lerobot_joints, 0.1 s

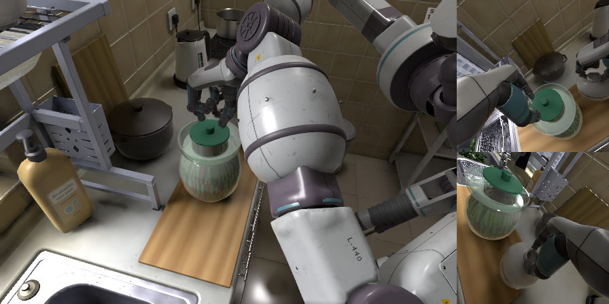R joints -20 115 53 129 72 -52 49, 643 -227 159, 1 0 -100, 94 35 1, 22, tips 21 29 153, 22 87 155, 8 56 78. L joints 122 35 -65 117 69 -91 54, 679 -5 296, 1 1 -100, -92 39 0, 19, tips 22 -31 153, 23 -86 155, 9 -55 92. Torso joints 354. Base. Camera 659 536 707, -3 -72 -70, -100 2 3
{"right_j1.pos": -19.6, "right_j2.pos": 114.7, "right_j3.pos": 52.6, "right_j4.pos": 129.1, "right_j5.pos": 72.1, "right_j6.pos": -51.5, "right_j7.pos": 49.2, "right_grip.pos": 19, "right_thumb_x.pos": 21.5, "right_thumb_y.pos": 28.9, "right_thumb_z.pos": 153.2, "right_index_x.pos": 22.4, "right_index_y.pos": 86.6, "right_index_z.pos": 154.8, "right_middle_x.pos": 8.4, "right_middle_y.pos": 56.3, "right_middle_z.pos": 78.3, "left_j1.pos": 121.8, "left_j2.pos": 35.2, "left_j3.pos": -65.2, "left_j4.pos": 116.6, "left_j5.pos": 68.7, "left_j6.pos": -91.4, "left_j7.pos": 53.6, "left_grip.pos": 16, "left_thumb_x.pos": 21.5, "left_thumb_y.pos": -31.1, "left_thumb_z.pos": 152.9, "left_index_x.pos": 23.0, "left_index_y.pos": -85.7, "left_index_z.pos": 154.6, "left_middle_x.pos": 8.5, "left_middle_y.pos": -54.6, "left_middle_z.pos": 91.7, "t1.pos": 354.3, "forward.pos": 0.0, "left.pos": 0.0, "turn_left.pos": 0.0}

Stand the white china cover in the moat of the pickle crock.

{"right_j1.pos": -15.7, "right_j2.pos": 115.6, "right_j3.pos": 55.4, "right_j4.pos": 127.7, "right_j5.pos": 79.5, "right_j6.pos": -55.0, "right_j7.pos": 46.0, "right_grip.pos": 6, "right_thumb_x.pos": 23.6, "right_thumb_y.pos": 53.2, "right_thumb_z.pos": 147.3, "right_index_x.pos": 26.4, "right_index_y.pos": 62.6, "right_index_z.pos": 148.7, "right_middle_x.pos": 8.4, "right_middle_y.pos": 56.4, "right_middle_z.pos": 78.2, "left_j1.pos": 121.1, "left_j2.pos": 41.3, "left_j3.pos": -63.0, "left_j4.pos": 119.8, "left_j5.pos": 71.7, "left_j6.pos": -91.2, "left_j7.pos": 51.0, "left_grip.pos": 26, "left_thumb_x.pos": 21.5, "left_thumb_y.pos": -21.2, "left_thumb_z.pos": 152.9, "left_index_x.pos": 21.9, "left_index_y.pos": -94.5, "left_index_z.pos": 154.6, "left_middle_x.pos": 8.3, "left_middle_y.pos": -54.7, "left_middle_z.pos": 93.0, "t1.pos": 355.2, "forward.pos": 0.0, "left.pos": 0.1, "turn_left.pos": 0.0}
